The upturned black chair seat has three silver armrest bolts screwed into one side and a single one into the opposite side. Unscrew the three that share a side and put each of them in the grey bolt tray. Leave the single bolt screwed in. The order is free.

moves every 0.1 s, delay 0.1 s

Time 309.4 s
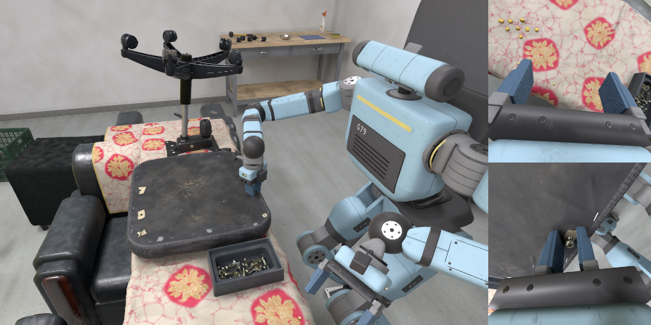C532 R507669469500600500580500559022e514638568 L537632331438564455442500581094e652604301

R501500500500533500500
hold
hold
R500500500
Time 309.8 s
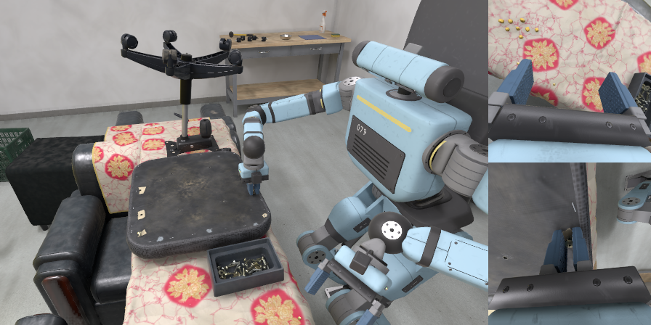C532 R508669469500600500597500523011e514639568 L537633331438564455442500581094e652605301

hold
R500500500500496500500
R500500500500475500500
R500500500500453500500
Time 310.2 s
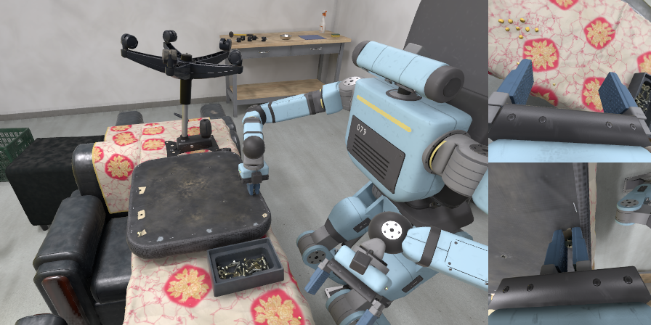C532 R508669469500600500592500540011e514638568 L537633331438564455442500581094e652605301

R500500500500444500500
R500500500500443500500
R500500500500443500500
R500500500500442500500
